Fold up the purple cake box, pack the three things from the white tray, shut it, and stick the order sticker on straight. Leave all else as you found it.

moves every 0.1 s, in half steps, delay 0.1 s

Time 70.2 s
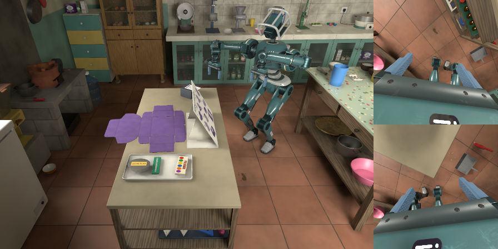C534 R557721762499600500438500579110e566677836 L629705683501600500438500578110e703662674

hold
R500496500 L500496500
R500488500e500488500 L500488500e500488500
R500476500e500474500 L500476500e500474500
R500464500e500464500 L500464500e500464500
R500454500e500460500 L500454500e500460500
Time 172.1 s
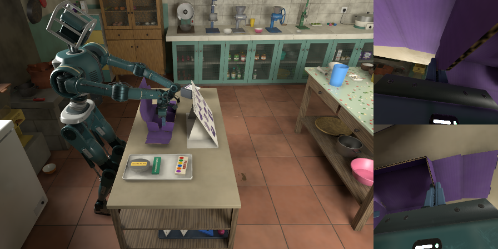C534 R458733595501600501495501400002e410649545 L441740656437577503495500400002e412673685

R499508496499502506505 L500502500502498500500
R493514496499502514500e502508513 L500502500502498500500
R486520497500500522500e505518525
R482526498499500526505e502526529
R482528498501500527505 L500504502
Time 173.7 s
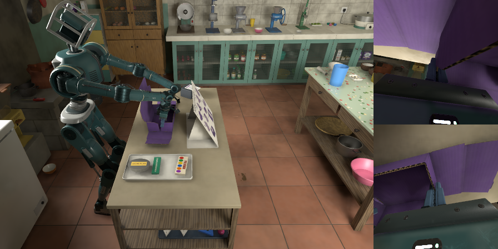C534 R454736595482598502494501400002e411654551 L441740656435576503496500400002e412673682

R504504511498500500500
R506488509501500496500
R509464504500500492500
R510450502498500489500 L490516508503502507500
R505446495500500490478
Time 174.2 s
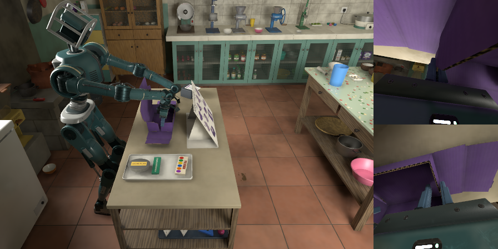C534 R455733596485599501494500400022e411652550 L441740656434575502496500400002e412673682

R498448461509500498500e487460440
R491456425517500505500
R484478407524498511500
R479496400530498512500
R477512400534498513500
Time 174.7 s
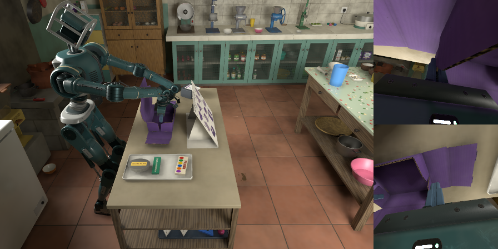C534 R453720583486598512495511401000e406644532 L441740656434575503496500400002e412673682

R481522402536496511500e451528431
R485530403537496509500
R488540406536498505500
R492556419534500503500
R495568432531500500500
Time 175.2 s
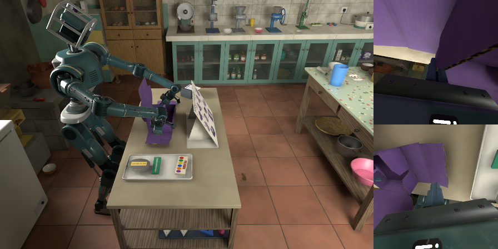C534 R448725558478589540495540409000e393654514 L441740656434575503496500400002e412673682

R500568461521500498500
R500558488
R502534500502500500500
hold
hold
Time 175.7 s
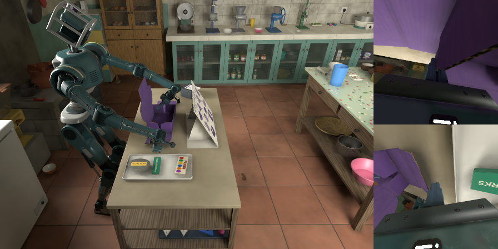C534 R447741546478579557495557418000e392666517 L441740656434575503496500400002e412673682

hold
hold
R505518513
R507534528
R507526546
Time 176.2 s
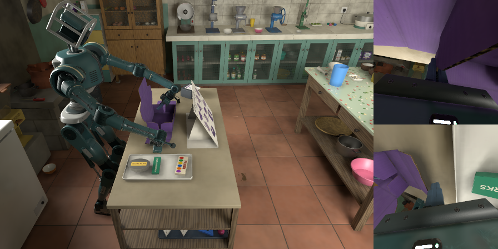C534 R448744548478579557495558418000e392667518 L441740656434575503496500400002e412673681

R506508560e510498510
R505502568e511492508
R505496568
R506484562
R502478562
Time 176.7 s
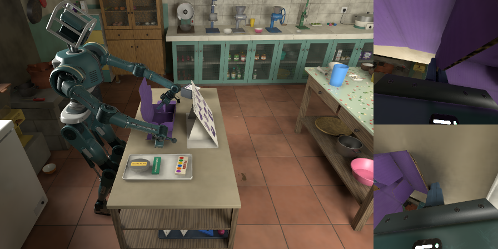C534 R449744563479579557495558418000e395667522 L441740657434575504495501400002e412673682

R506460542
R504448533500500500520
R504450531
R504456531500498500538
R505466538e509476504
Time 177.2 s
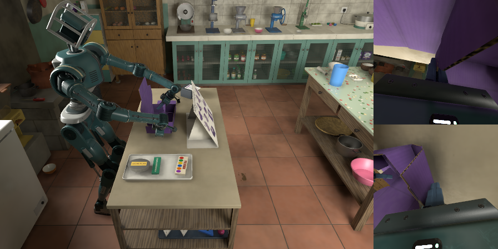C534 R449733574478579557495557418000e396662520 L441740657434575504495501400002e412673682

R505472546500500500540
R505480554500500502540
R507490558502500502540
R507498558500500500533
R505506554498500500521
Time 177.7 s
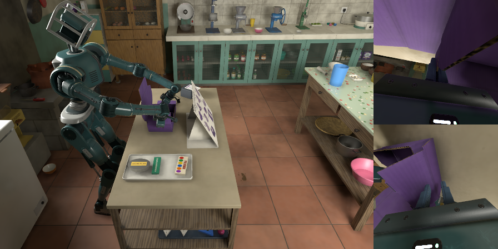C534 R450726587477579557495558418031e399659524 L441740657434575504495501400002e412673682

R505512546494500501500
R503516537489500502500
R500516533481498504497
R495520527474496507500e529484551
R492526519471496511500
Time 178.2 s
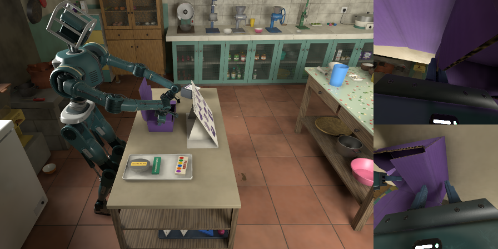C534 R451728597476583550495550414044e404658532 L441740657434575504495501400002e412673682

R490530510469496512500
R491534504469496512500
R491536502469498510500
R490538500471498511500
R490538498471498513497
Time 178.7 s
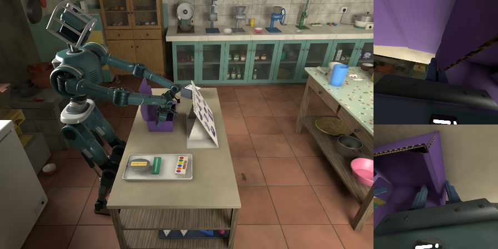C534 R448734600467591526494525403044e410657547 L441740657434575504494501400002e412673682

R491536496473498511500
R493532495476498509488
R496524489482500507500
R498514487489500504486
R499506485494500501500
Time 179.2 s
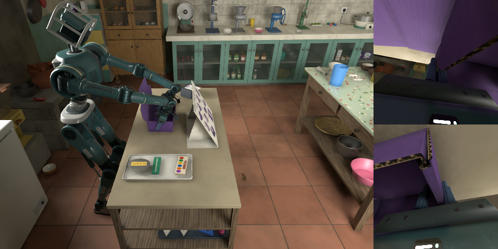C534 R446742599458591504494502400026e411662561 L441740657434575504494501400002e412673682

R500500488498500500488
R501498486
R500498488 L490514500
R502500488498500502497
R502504488
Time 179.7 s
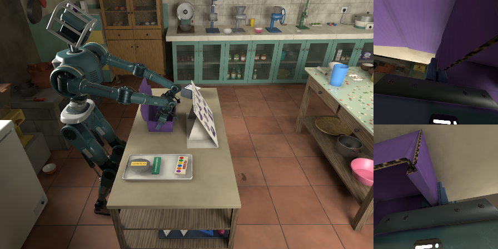C534 R445742597458591503494501400009e411661559 L441740657434575504494500400002e412673682

hold
R502502490500500500495
R502502490500500500495
R502504492
R502514492
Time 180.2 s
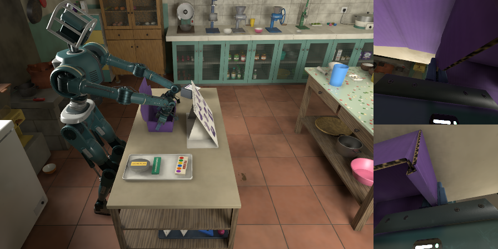C534 R445743596458591503494500400009e411661559 L441740657434575504495500400002e412673682

R502526492
R502534492
R502542492500500500505
R502544492
R500542492500500502509
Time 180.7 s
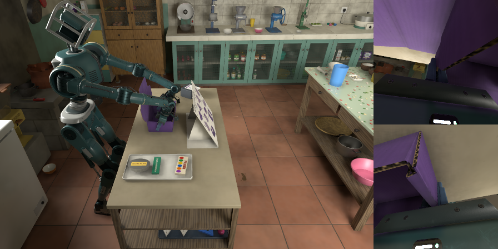C534 R446743596459591503494500400009e411662560 L441740657434575503495500400002e412673681

R497538493501502506508
R491532492499502514510
R491532492499500516503
hold
R489532492
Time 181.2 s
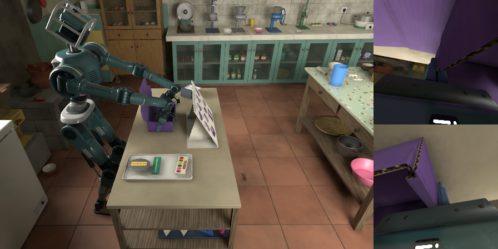C534 R447746596466594502495501400012e411662558 L441740657435576503495500400002e412673681

L493514507
hold
hold
R483528493500500522500
hold
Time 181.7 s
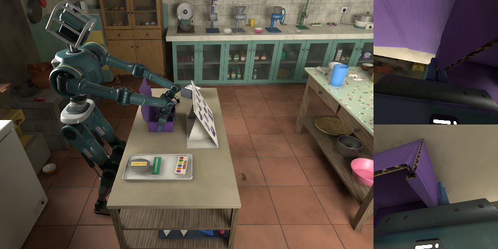C534 R448746596467594503494501400012e411662558 L441740656435576502496500400002e412673681

hold
R483520493e498520532 L492510500502502509520
R485512493 L495504493503502505500
R485512493 L507486493502504492500
L519464498500504480500e505472558
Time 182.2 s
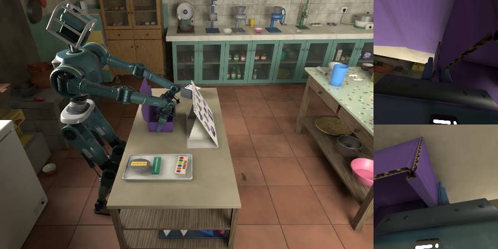C534 R447745596464593502494500400012e411661559 L441740655436576503496501400019e412674683

L523446498498502467500e502460582
R489516496 L516442499498500461500
L515444519492500468478
L517446556485500481500
L524464584480498490500
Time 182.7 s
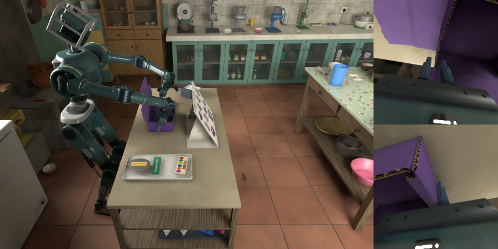C534 R447745596462593502494500400012e411661559 L445725658461592501494498400022e411665704

L530486596471498492500
L534506596467498491500
L534516596465498491500e462502556
L530524596465498491500
L524534593464498495500
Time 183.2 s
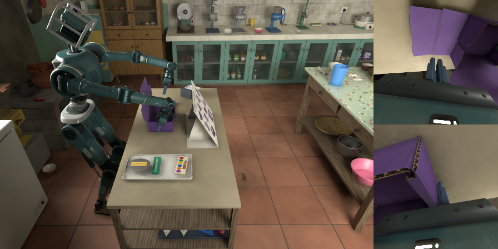C534 R447745596462593502494500400012e411661559 L453723685470591473494470405001e401663724

L518542581466498497500
L512548562472500498500
L509552549478500500500
L506556532485500501500
L505558515492500500500
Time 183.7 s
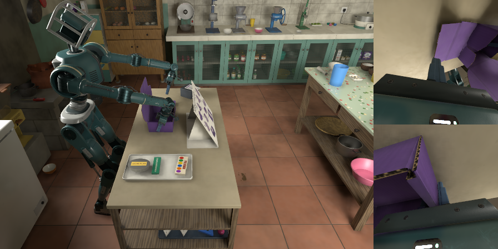C534 R447745596462593502494500400012e411661559 L456735704472581448495445416000e400669723

L503542505
L502518500
hold
L504502501500500500500
L504502499
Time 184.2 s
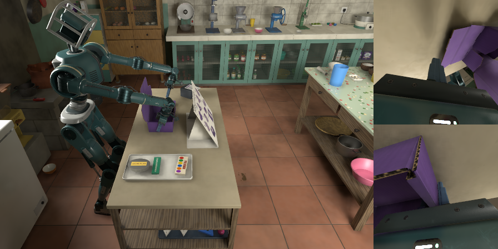C534 R447745596462593502494500400012e411661559 L456742705472580447495443418000e405672713

L502502498
hold
hold
hold
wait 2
L504504499
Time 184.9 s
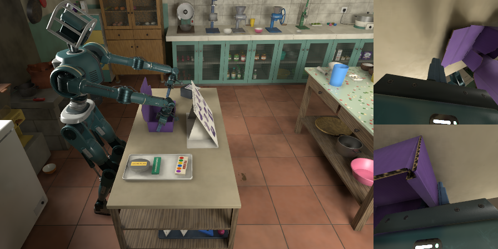C534 R447745596462593502494500400012e411661559 L456742705472579446495443418000e405672712

hold
hold
hold
L502514498501496496500
L499520494500490490500
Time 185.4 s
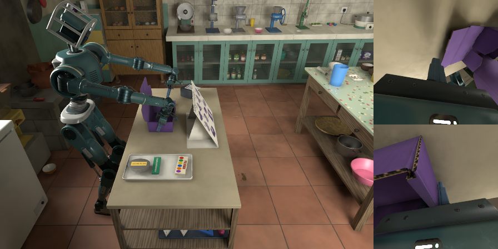C534 R447745596462593502494500400012e411661559 L456742705472580446495443418000e406671710

L495520493499486485500
L498520489497488485500
L501522484498490487500
L502516472
L500508461498498498500
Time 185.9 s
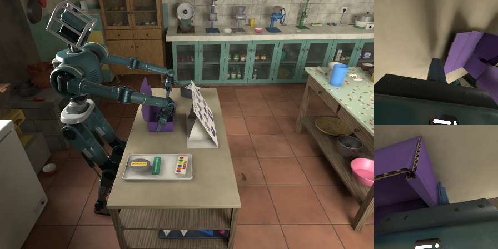C534 R447745596462593502494500400012e411661559 L456747702487582444496443418000e393676726

L499500455499502504500
L499496455500506508500e515496487
L500496451500508512500e525494475
L499496453499510514500
L498490447499512514500
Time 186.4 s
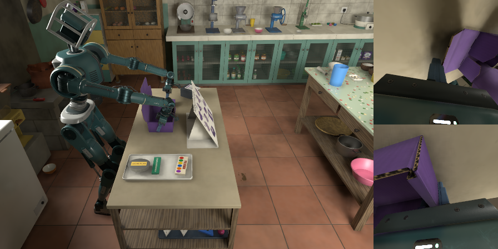C534 R447745595462593502494500400013e411661559 L455747692483581445497443418000e395676725

L497482442499512514500
L498474440500508510500
L499466443501504506520
L498462447
L499458455500502502538
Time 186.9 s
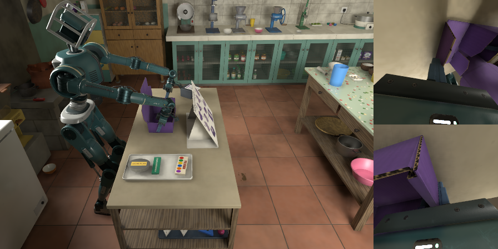C534 R447745595462593502493500400013e411661559 L455738681472580446496443418000e399674721

L500464461
L498470457500500502534
L498478451
L499484445
L499494443
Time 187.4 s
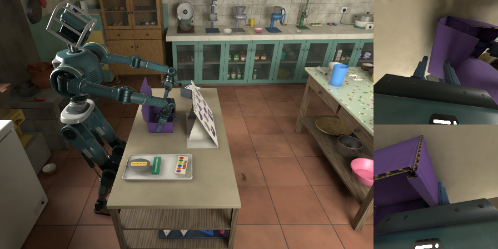C534 R447745595462593502493500400013e411661559 L454728669472580446497443418043e400672721

L499500443500502500497e512500480
L499508453504502501500e514496480
L499514463510500500493
L498520471516500501500
L494522478524504505500
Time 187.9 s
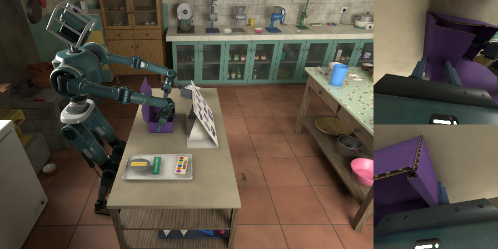C534 R447745595462593502493500400013e411661559 L453728655472581449496446416043e403672716

L491526486529506508500
L492526490533504509500
L493530496533502509500
L492532498531504508500
L492536500529502508500
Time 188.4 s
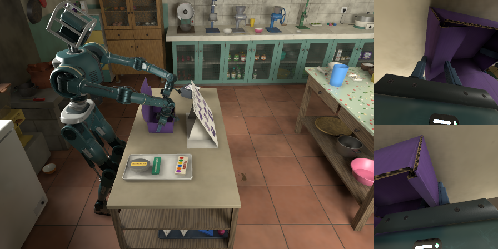C534 R447745595462593502493500400013e411661559 L451733651465590473496469405043e408670706

L492536498527502507497
L493536503527502509500
L495532507525502507489
L496524509520500504500
L498518512514500503490
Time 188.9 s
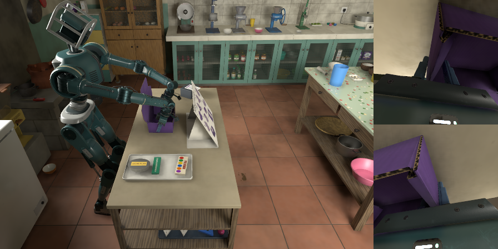C534 R447745595463593502493500400013e411661559 L448742651458591496495494400033e412671694

L499514516508500502489
L501506515502500500490
L501504516502500502490
L501500516502500502492
L501502515
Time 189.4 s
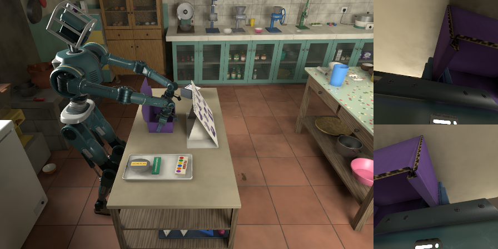C534 R447745595463593502494500400013e411661559 L448743654458591502495500400014e412672692

L502504513
L500506510502500502495
L500504510502500502495
hold
L500512508
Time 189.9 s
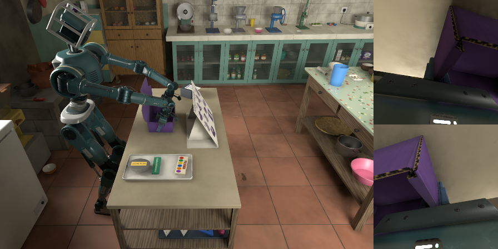C534 R447745595463593502494500400013e411661559 L448744655458591502496500400009e412672693

L500524508
L500532508
L500540508
L500544508500500502505
L500544508500500502509
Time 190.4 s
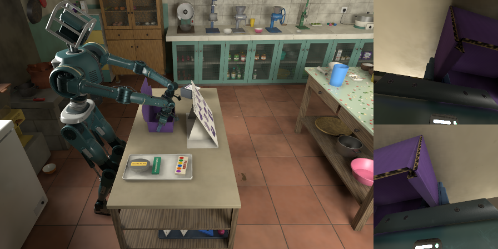C534 R447745595462592502494500400012e411661560 L448744655458591502496500400009e412672692

L498542510
L492534509502500511510
L490534508501500515503
L490534508
hold
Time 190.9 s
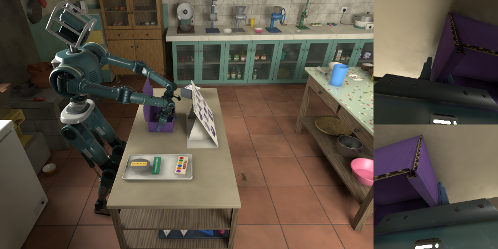C534 R447745595462592503494500400012e411661560 L450746655464593502495500400020e411673695

hold
hold
hold
R493512503500498508500 L488516510
R497506505500498508487 L486502509504500521487
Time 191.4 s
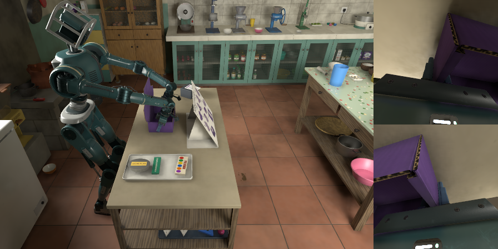C534 R447745595462592502494500400012e411661560 L450747655466594501495499400013e411673695

R497506504500498508500 L488500508
hold
hold
R494508501 L489508502e502496488
R484506491 L479506494
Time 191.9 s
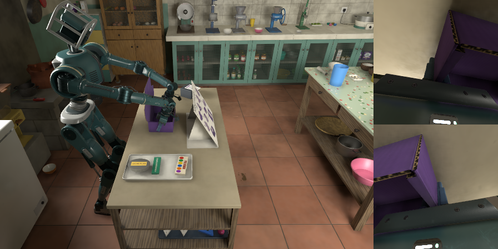C534 R447744595460592502495500400009e411661560 L449745655461592502495500400009e411672694

R469504480501500506500 L467504481500502510500
R460504467 L459502469
R455506462499502504500 L458504465500504508500
R458508463 L460508465
R464510468499502504523 L465510473500504508523
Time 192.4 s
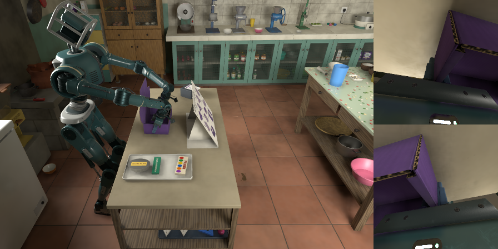C534 R440744590460591503494500400009e410658549 L443745650460592502495500400009e411672696

R477510481 L477510483
R487510491
hold
hold
hold
